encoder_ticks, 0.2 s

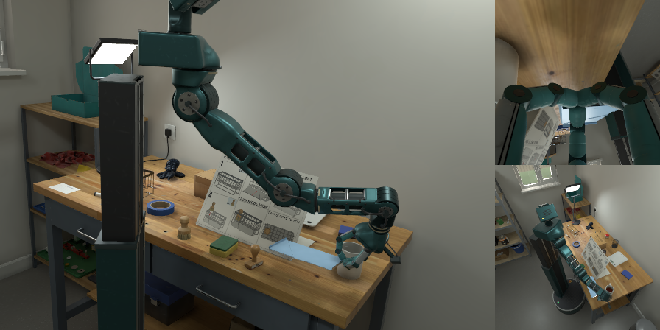R joints 21 46 51 26 -97 151, 525 -116 99, -49 22 -84, -84 -37 40, 0, tips 0 -6 137, 5 3 138, -10 6 136. Torso joints 796. Base. Camera 64 -1177 704, 14 95 -28, 99 -12 7
2288,2576,2633,2345,948,3767,0,0,-6,137,5,3,138,-10,6,136,796,0,0,2048

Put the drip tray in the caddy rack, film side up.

2288,2612,2581,2345,930,3773,11,0,10,124,-17,-10,116,10,-5,119,796,0,0,2048
